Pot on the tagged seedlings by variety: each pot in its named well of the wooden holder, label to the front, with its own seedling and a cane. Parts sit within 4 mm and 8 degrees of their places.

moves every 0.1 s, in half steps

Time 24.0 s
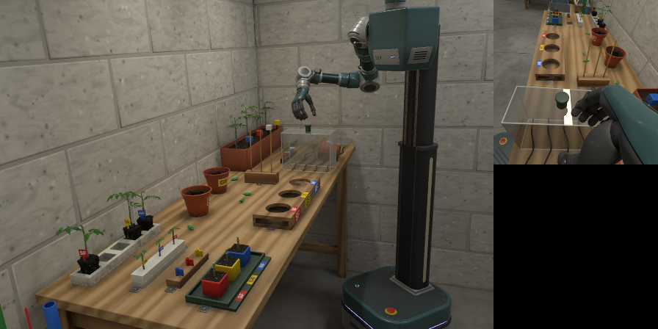C516 R573582725537587468431503427052t515513624i521581626m504580625r487581622l472583610e651548756

R519548534477472493500
R516560530477472493500
R513568529478472496500
R514576527478472496500e442496518
R515580528478474494500e431484526
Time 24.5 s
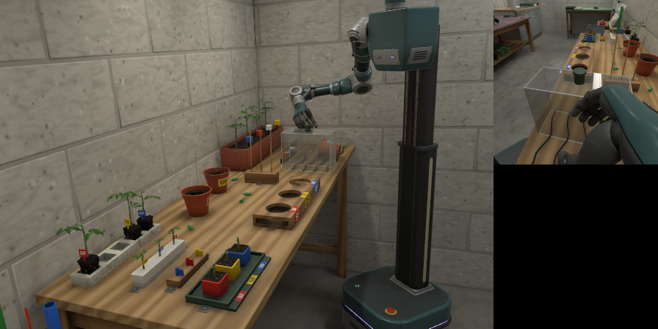C516 R579598733551577461452487413052t515513624i521581626m504580625r487581622l472583610e640549758

R515578528482478496500e429490518
R513572524486480497500e430500506
R510552516489486499500e444502501
R506530510494492499500e462500501
R505512504e480498499
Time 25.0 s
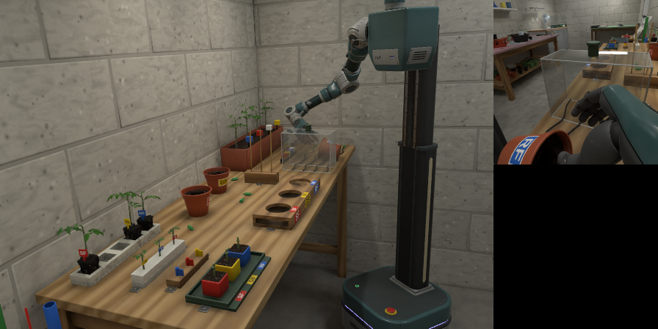C516 R582614739560569459466476409052t515513624i521581626m504580625r487581622l472583610e625548760

R503502499
hold
hold
hold
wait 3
R500500500
